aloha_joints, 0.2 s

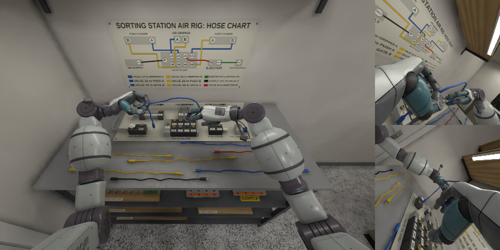R joints 29 27 -16 109 83 -62 -69, 640 -50 171, 46 48 -75, -5 85 52, 56, tips 21 20 153, 34 96 154, 9 97 154. L joints 32 13 13 91 94 -88 9, 652 177 241, -33 -92 -20, -91 37 -21, 0, tips 24 -47 134, 28 -65 136, 9 -56 78. Torso joints 560. Base. Head 0 45. Camera 121 0 663, 71 0 -71, 0 -100 0
[0.558, 0.220, 0.225, 1.587, 1.637, -1.544, 0.163, 0.00, 0.024, -0.047, 0.134, 0.028, -0.065, 0.136, 0.009, -0.056, 0.078, 0.508, 0.463, -0.283, 1.910, 1.448, -1.078, -1.200, 0.47, 0.021, 0.020, 0.153, 0.034, 0.096, 0.154, 0.009, 0.097, 0.154, 0.560, 0.000, 0.000, 0.000, -0.001, 0.785]

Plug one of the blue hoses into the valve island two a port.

[0.558, 0.219, 0.225, 1.586, 1.638, -1.544, 0.162, 0.00, 0.028, -0.069, 0.120, 0.033, -0.043, 0.120, 0.009, -0.055, 0.079, 0.507, 0.463, -0.283, 1.909, 1.449, -1.077, -1.200, 0.47, 0.021, 0.020, 0.153, 0.027, 0.101, 0.154, 0.014, 0.091, 0.153, 0.560, 0.000, 0.000, 0.000, 0.000, 0.785]
